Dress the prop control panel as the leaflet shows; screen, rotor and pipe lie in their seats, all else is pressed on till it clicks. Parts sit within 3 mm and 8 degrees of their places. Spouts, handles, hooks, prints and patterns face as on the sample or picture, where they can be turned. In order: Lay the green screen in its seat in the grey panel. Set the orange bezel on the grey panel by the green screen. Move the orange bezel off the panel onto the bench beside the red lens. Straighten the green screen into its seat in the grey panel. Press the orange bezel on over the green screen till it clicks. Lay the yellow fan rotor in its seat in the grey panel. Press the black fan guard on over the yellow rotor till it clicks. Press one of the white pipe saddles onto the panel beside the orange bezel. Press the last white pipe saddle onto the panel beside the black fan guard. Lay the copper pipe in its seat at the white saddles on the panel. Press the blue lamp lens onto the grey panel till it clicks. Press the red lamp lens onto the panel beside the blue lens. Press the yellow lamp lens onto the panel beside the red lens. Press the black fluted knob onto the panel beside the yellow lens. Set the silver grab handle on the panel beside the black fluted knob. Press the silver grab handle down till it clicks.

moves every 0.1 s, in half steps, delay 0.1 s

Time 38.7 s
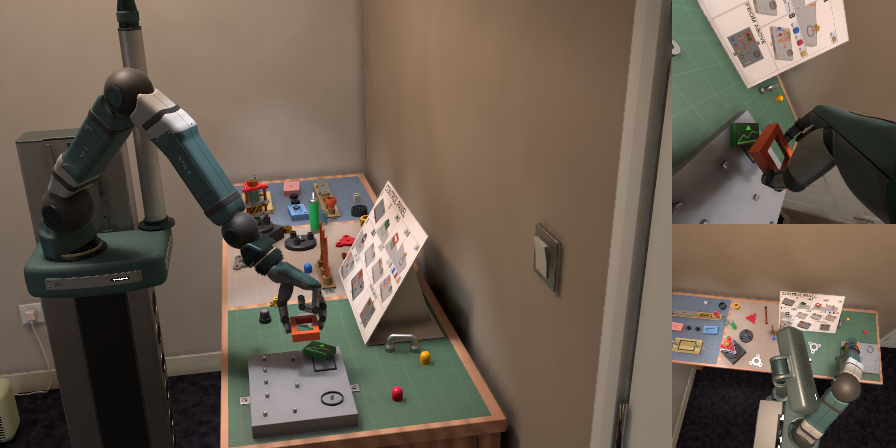C521 R478685588506590458599499513033t516513624i516577625m506545563e394569623

R520534501
R504524501
hold
hold
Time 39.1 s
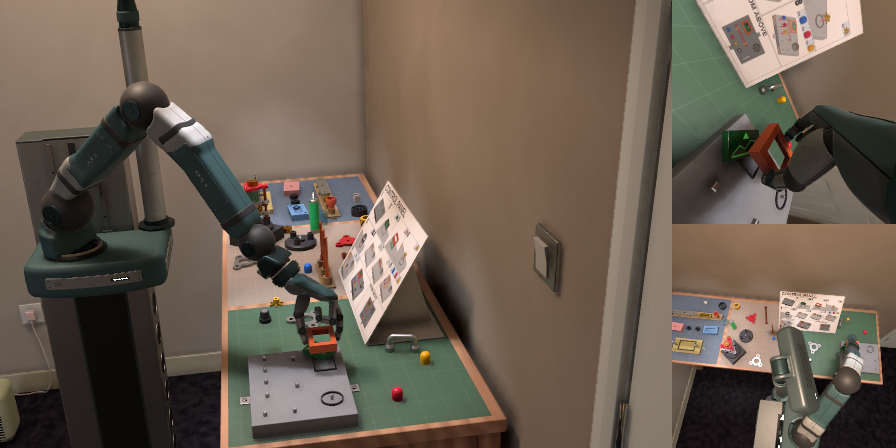C521 R485691587507590458599498514033t516513624i516577625m506545563e400575622

hold
hold
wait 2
R502520500500498502500
R502538500498496501500
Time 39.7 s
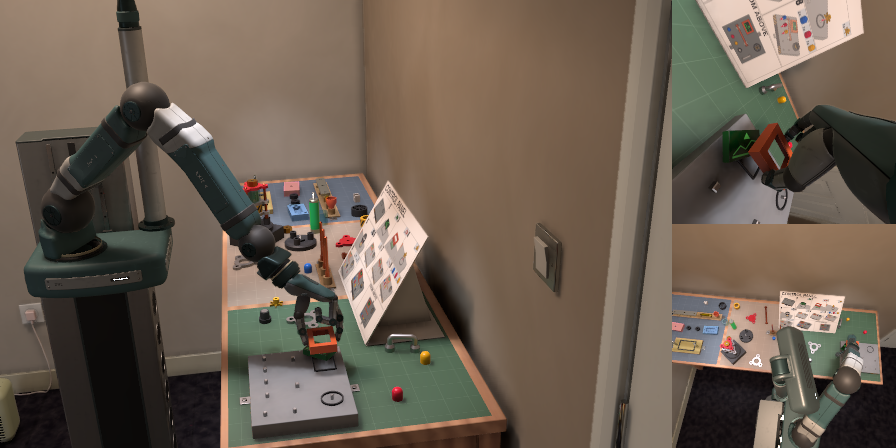C521 R485691587508590458599498514033t516513624i516577625m506545563e400575622

R502544500
R500536500
R498530501
R498528501
